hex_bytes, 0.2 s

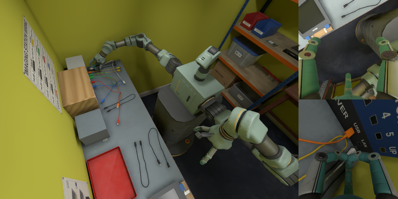R -421 882 914, -61 74 -29, -70 -33 63, 0, tips 0 -9 133, 5 3 131, -8 6 134. L 315 588 174, 0 100 0, -50 0 87, 142, tips 0 82 147, 71 -41 147, -71 -41 147. Base. Camera 1714, 7 82 56, 100 -9 0

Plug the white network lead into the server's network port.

80D7F27F4800800800FFF800800800800800800800800800800800800800800800000800800800800800800800800800800800800
